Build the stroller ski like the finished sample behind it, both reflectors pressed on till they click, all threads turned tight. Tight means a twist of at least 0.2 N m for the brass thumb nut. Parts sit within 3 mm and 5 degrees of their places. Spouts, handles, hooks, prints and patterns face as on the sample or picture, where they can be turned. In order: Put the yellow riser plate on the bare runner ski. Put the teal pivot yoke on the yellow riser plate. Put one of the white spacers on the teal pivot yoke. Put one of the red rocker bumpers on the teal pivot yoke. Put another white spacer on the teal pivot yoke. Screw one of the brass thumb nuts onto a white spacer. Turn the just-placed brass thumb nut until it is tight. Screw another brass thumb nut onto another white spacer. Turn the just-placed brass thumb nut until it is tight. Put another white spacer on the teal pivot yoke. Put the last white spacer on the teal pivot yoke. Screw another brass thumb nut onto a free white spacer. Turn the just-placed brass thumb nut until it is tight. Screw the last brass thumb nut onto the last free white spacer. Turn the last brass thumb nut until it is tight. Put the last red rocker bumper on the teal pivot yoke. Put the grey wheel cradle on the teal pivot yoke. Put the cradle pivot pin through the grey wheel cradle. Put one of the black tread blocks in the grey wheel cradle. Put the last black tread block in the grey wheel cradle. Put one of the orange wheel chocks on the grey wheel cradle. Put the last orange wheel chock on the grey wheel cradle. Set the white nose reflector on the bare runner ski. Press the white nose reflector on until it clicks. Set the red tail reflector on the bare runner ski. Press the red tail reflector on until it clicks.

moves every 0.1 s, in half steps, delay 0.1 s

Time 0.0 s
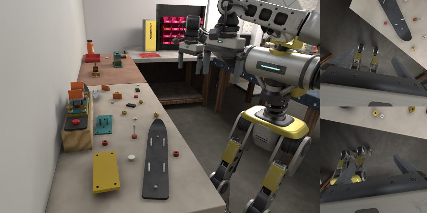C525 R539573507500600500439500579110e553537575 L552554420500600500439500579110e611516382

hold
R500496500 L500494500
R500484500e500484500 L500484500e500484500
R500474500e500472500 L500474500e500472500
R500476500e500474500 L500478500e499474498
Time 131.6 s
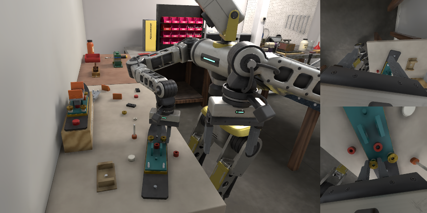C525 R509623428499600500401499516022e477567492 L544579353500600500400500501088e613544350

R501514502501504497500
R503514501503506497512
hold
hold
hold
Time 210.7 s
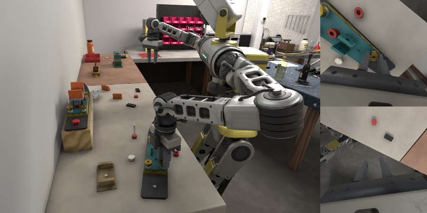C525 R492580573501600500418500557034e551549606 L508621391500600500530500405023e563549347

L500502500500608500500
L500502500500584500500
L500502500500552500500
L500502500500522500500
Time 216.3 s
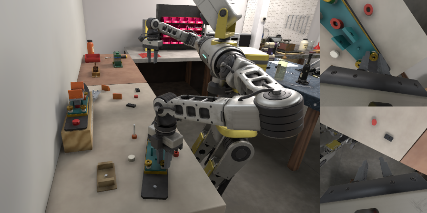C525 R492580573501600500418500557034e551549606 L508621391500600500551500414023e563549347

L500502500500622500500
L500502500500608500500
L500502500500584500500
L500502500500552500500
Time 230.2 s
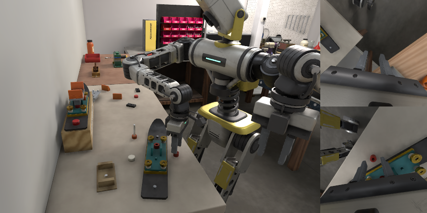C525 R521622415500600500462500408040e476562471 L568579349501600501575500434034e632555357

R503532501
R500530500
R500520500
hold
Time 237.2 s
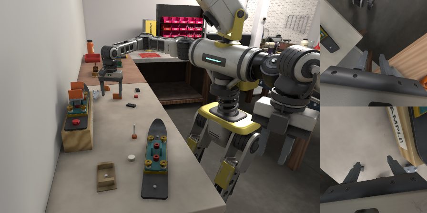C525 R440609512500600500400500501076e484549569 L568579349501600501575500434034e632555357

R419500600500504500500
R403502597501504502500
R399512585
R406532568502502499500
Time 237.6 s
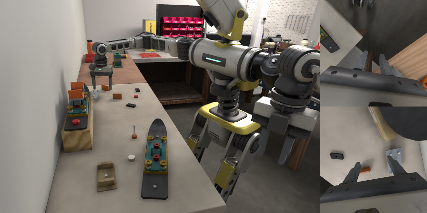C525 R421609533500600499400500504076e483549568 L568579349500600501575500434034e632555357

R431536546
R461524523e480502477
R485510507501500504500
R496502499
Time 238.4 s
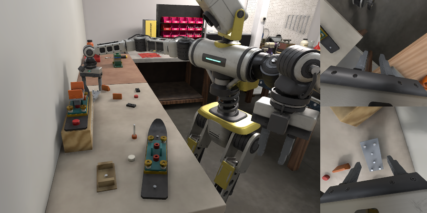C525 R408615542499600500400499505076e477551562 L568579349501600501575500434034e632555357

R501526497499500498500
R501534497
R499536498
R500530500
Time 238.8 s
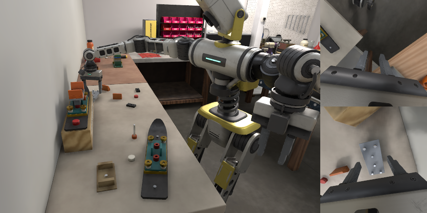C525 R409622541500600500400500505076e477553561 L568579349501600501575500434034e632555357

R500520500
hold
R500502500
hold
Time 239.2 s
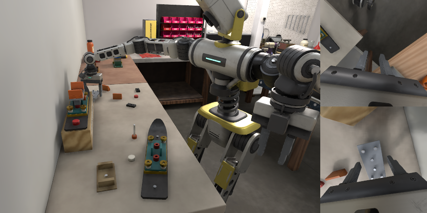C525 R409624541500600500400500505076e476553560 L568579349501600501575500434034e632555357

hold
R500500500500500500460
R500500500500500500460
R500500500500500500460
R500500500500500500460
R500500500500500500490
R500500500500500500490
R511490494500494500490
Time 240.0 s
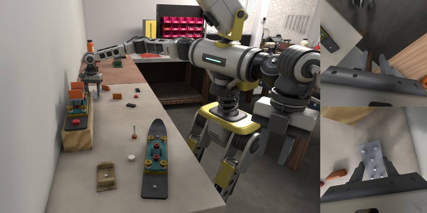C525 R409624541500600500400500505053e476553560 L568579349501600501575500434034e632555357

R530474482500484500500
R557450467501470502500
R585430449500454500500
R601422436500440500500
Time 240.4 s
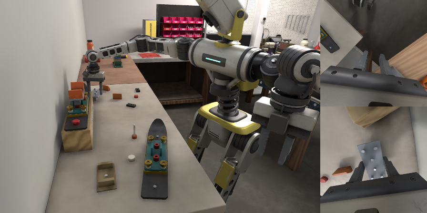C525 R417617536499600500401499489053e483550568 L568579349501600501575500434034e632555357

R601430423499432498500
R592448415499430498500
R583474412499428498500
R576492410499428498500
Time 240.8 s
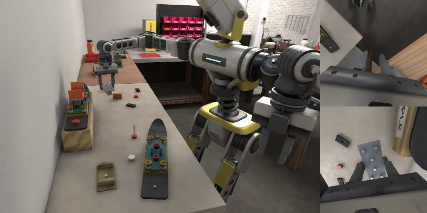C525 R438604520499600500418499443053e488548572 L568579349501600501575500434034e632555357

R575498408499428498500
R573500409499428498500
R573500409500428500500
R573500407500428500500e453506452
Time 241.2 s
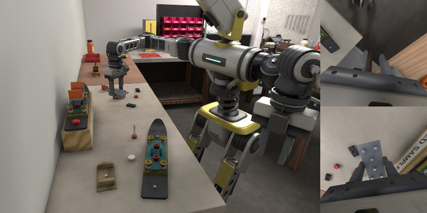C525 R454604500500600500459500409053e481550566 L568579349501600501575500434034e632555357

R573500409499430498500e449504441
R572500410499430498500e447506429
R572500411500430500500e448506416
R574498411500430500500
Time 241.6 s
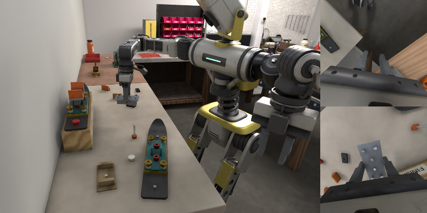C525 R470604481500600500512500401053e470551550 L568579349501600500575500434034e632555357

R574498411499428498500
R573500409499428498500
R572500410499430498500
R572500410498430501500
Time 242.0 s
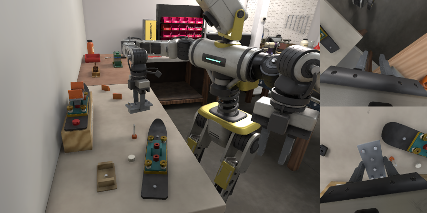C525 R486604461500600501561500421053e461553526 L568579349501600500575500434034e632555357

R569500408498430501500
R558498406500430500500
R542498402499430498500e514496388
R529504407497434499500e520496405
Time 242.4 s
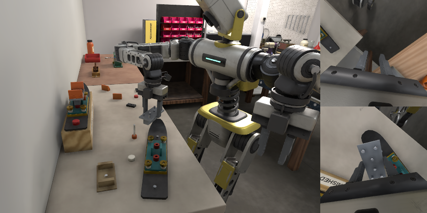C525 R499604441500600501593500462053e462553499 L568579349501600500575500434034e632555357

R516514421498446501500e520502426
R509518444498462501500e516504451
R503512472500480500500
R501504491
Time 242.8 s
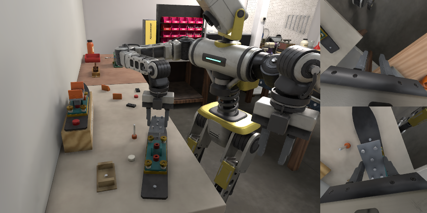C525 R503607427500600500600500497053e465554488 L568579349501600501575500434034e632555357

R499500498
hold
hold
hold
R499500484
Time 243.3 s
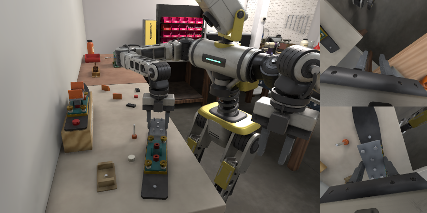C525 R503607426500600500600500498053e465554487 L568579349501600501575500434034e632555357

R498500463
R499498439
R499498427498500501500
R500504441
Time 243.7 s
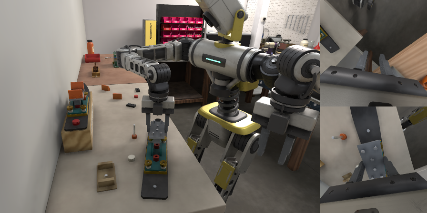C525 R503607416500600501600500498053e470554478 L568579349501600500575500434034e632555357

R500510466
R498516486
R499516496
R500512500
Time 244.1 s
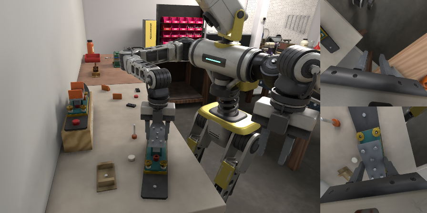C525 R502609410500600500600500498053e472555475 L568579349501600500575500434034e632555357

R501508502
hold
R500500500
hold
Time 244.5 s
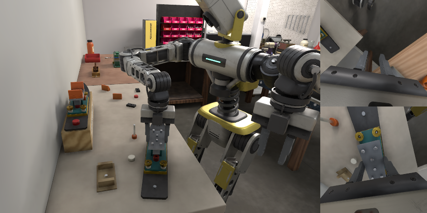C525 R502611410500600500600500498053e472556475 L568579349501600501575500434034e632555357

hold
R500506500
R500514500
R500518500
R500518500
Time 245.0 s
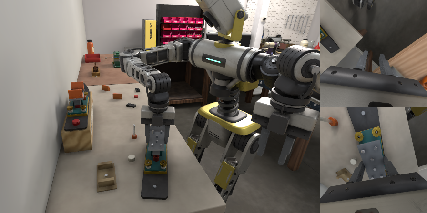C525 R502613410500600500600500498053e472557475 L568579349501600501575500434034e632555357

R500512500
hold
hold
R500502500499500498513
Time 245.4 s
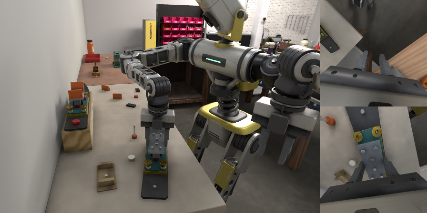C525 R502615410500600500600500498053e472558475 L568579349501600501575500434034e632555357

hold
R500500500500500500500
hold
R500490500
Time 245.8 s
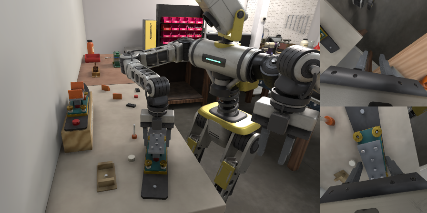C525 R502615410500600500600500498066e472558475 L568579349501600501575500434034e632555357

R499474503500504500500
R496460506500518500500
R493452511500538500500
R487462517500562500500
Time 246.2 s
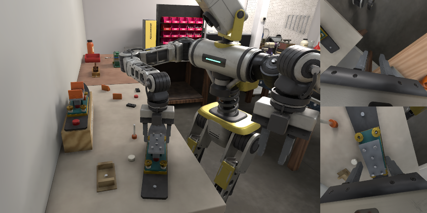C525 R502609411500600500599500489066e471555476 L568579349501600501575500434034e632555357

R482480523500584500500e487492523
R480496528500596500500e485498530
R480500528500600500500e485498530
R480502528500600500480
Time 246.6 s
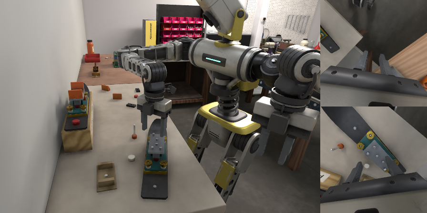C525 R498605416500600499574500433066e468554482 L568579349501600501575500434034e632555357

R480500528500600500500
R480498528500600500500
R480500528500600500500
R480502528500600500500
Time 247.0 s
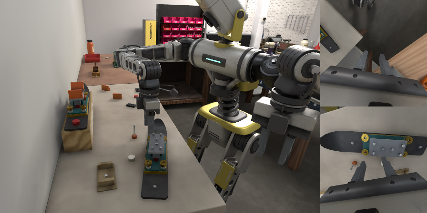C525 R494605422500600499509499400046e465555489 L568579349500600501575500434034e632555357

R480502528500600500500
R480500528502600499500e491500530
R480500528501600497500e492500532
R480500528500600500500e493502530
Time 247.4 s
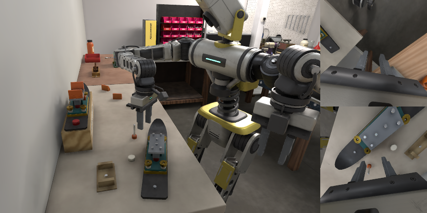C525 R489605428500600500439500421046e463556496 L568579349501600501575500434034e632555357

R480502528500600500500e492504534
R480500528500600500500
R480498528500600500500
R480500528500600500500
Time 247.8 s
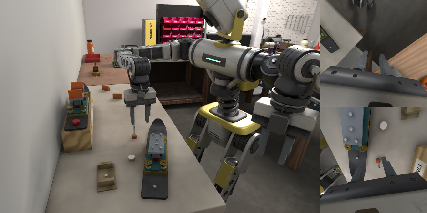C525 R485605434500600500402500483046e462557503 L568579349501600501575500434034e632555357

R480500528500600500500
R480500528502600499500
R480500528502600499500e497498530
R482500529508600491500
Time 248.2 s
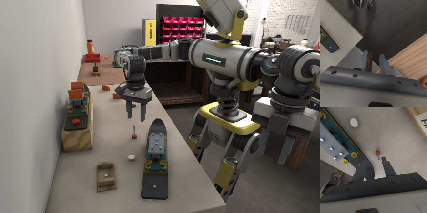C525 R480605440500600501416500554046e461558509 L568579349501600501575500434034e632555357

R487500532516600478500
R491500530521600460500
R496498527518598444500
R497506522508598434500
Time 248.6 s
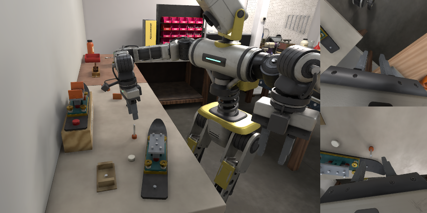C525 R478605446524597505475501597046e461561516 L568579349501600501575500434034e632555357

R495526516497598432500e516534589
R489546512485596435500
R483560507472596440500
R483562506467584450500
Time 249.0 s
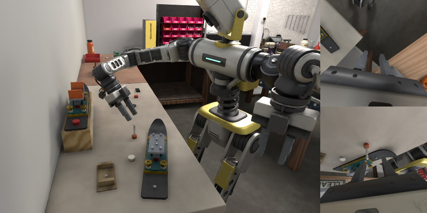C525 R476611449560573468546500589046e468570538 L568579349501600501575500434034e632555357

R482556504470564466500
R488540502479540480500
R494520500491518490500
R497504499497506499500
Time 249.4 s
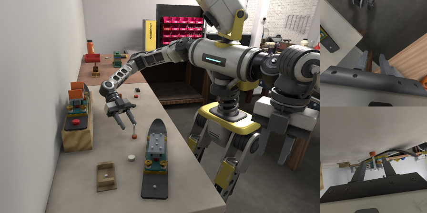C525 R473622450554550432579499562046e475575549 L568579349501600501575500434034e632555357

hold
hold
R510506491
R517512482
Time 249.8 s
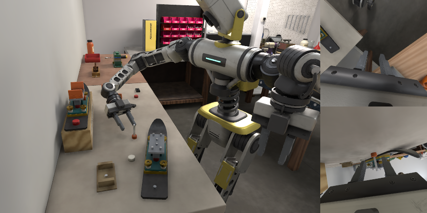C525 R473622450553550431579500561046e475575549 L568579349501600501575500434034e632555357

R522518476
R523518474
R524518471
R521518474501500502500
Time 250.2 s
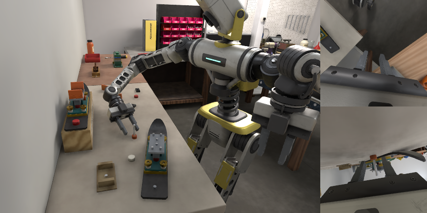C525 R478625444553550432579500561046e474578546 L568579349501600501575500434034e632555357

R513512483
R506504492
hold
hold
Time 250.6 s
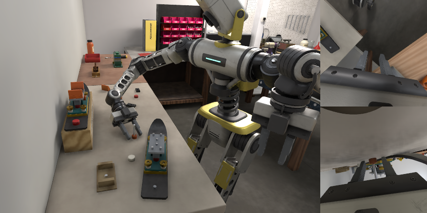C525 R480627441553550432579500561046e474580544 L568579349501600501575500434034e632555357

hold
R501500502500500500460
R501500502500500500460
R500500500500500500475
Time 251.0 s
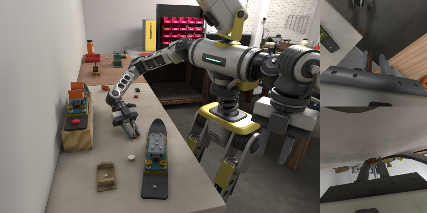C525 R480627441553550432579500561020e474580544 L568579349501600501575500434034e632555357

hold
R502492499503492503500
R508478498512480511500
R519456494522460522500
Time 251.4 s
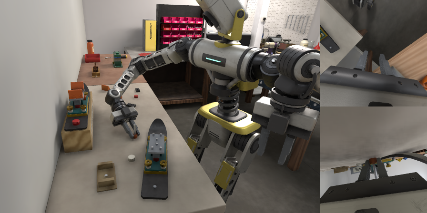C525 R481625441555555437575500566020e473578542 L568579349501600500575500434034e632555357

R529436493531436538500
R529422493534420552500e447438389
R526418489528414560500e455426376
R523428486519412565500
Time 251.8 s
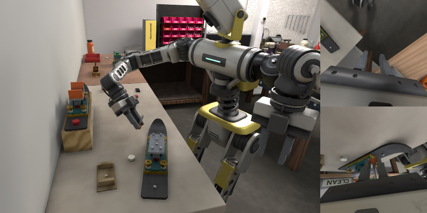C525 R487610439552584483529501596020e463566521 L568579349501600500575500434034e632555357

R520446483508410569500
R518468477496410566500
R518488471485412564500
R519498467474412561500
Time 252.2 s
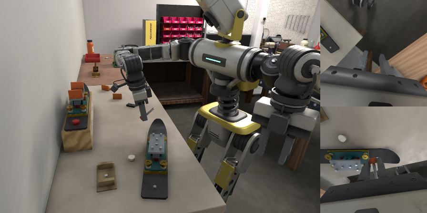C525 R491602435507600502462501593020e462555501 L568579349501600500575500434034e632555357

R521500462463412556500e503482482
R524498458456412546500e497488509
R530496457453412536500
R535494457461410521500
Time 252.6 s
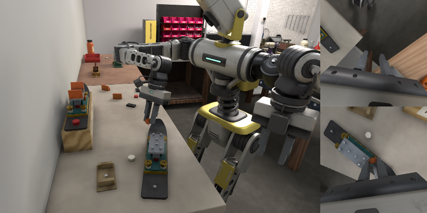C525 R496602426481592466413500549020e461553501 L568579349501600501575500434034e632556357

R542494461476410510500
R544498467488410502500e499502521
R545500471496410499500e499492504
R544500473500410500500 Le500498500
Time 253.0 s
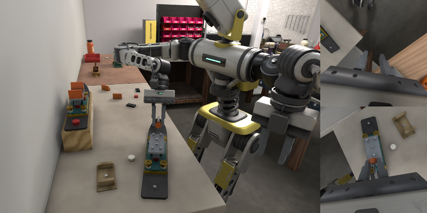C525 R506601419508587451401500484020e461554505 L568579349501600500575500434034e632555357

R544500475500410500500
R543498476500408500500
R541500478500408500500
R542504480498408501500
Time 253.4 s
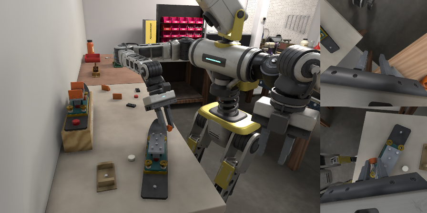C525 R515601413537587467432500426020e463555496 L568579349501600500575500434034e632555357

R543514482498410501500
R537528484498416501500
R529548486500430500500
R518548492500452500500
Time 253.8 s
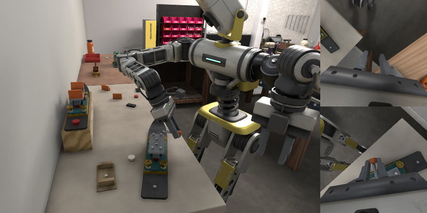C525 R523607410550586493487500401020e469561481 L568579349501600500575500434034e632555357

R510530497498474501500
R502512499
hold
hold
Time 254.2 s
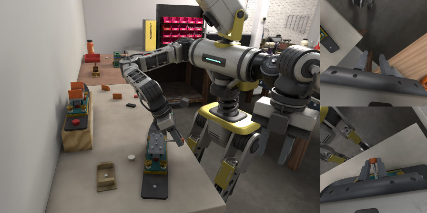C525 R524612409550586499498499400020e471563478 L568579349501600501575500434034e632555357

hold
R498514501
R496528499502500499500
R496536499
R496536499e504510499
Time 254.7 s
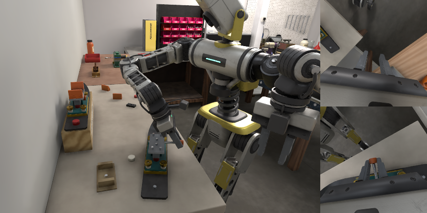C525 R523615409551586499498500400020e472566478 L568579349501600501575500434034e632555357

R494524500
R490508501
R487500500
R485500501
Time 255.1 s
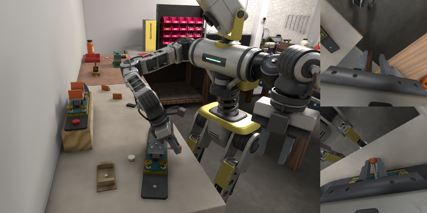C525 R522620409550586499498500400020e472566478 L568579349501600501575500434034e632555357

R484500501
R482500502
R485500501
R490500501
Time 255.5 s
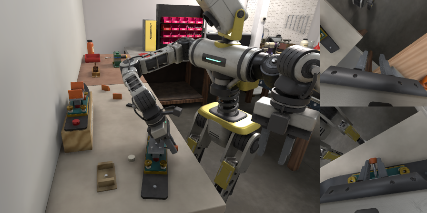C525 R518619409550586499498500400020e471566479 L568579349501600501575500434034e632555357

hold
R498500501
hold
hold
R500500500500500500514
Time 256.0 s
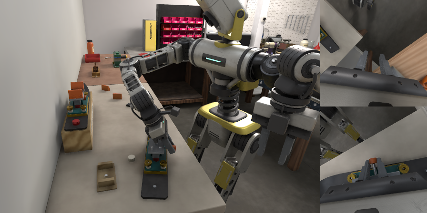C525 R517619409550586499498500400020e471566479 L568579349501600501575500434034e632555357

hold
hold
hold
R502500499500500506500
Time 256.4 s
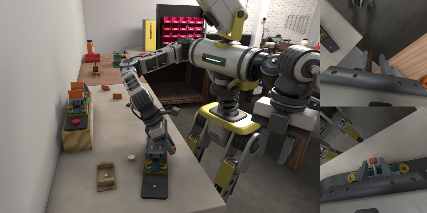C525 R517619409550586499498500400034e471566479 L568579349501600501575500434034e632555357

R506500500501500516500
R515500499501500529500
R518498498501500542500
R521498500501500550500
